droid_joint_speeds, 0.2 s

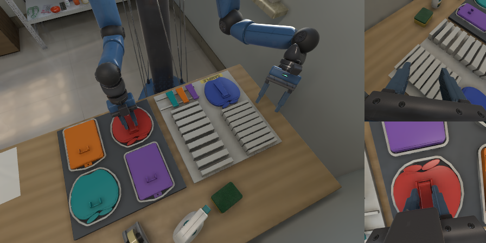R joints 5 -2 112 4 -93 -13, 484 -237 60, 31 4 -95, 14 -99 0, 29. L joints 20 20 95 40 -95 120, 613 258 169, 45 -52 -73, -77 -64 -2, 60. Torso joints 696. Base. Camera 901 -142 741, -47 14 -87, 29 96 0

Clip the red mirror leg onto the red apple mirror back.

[-0.06, 0.20, -0.19, -0.02, -0.01, 0.06, 1.00, 0.00, -0.01, 0.02, 0.00, -0.01, 0.00, 0.37, 0.000, 0.000, 0.000, 0.00]
